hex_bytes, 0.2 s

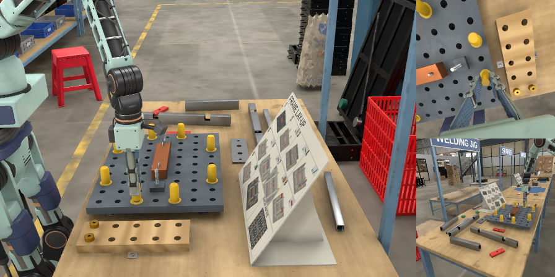R -199 613 1048, 0 100 0, 1 0 -100, 23. Base. Camera 1523, -1 42 91, 100 2 0

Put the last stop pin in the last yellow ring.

7F5802840800800800E96800800800
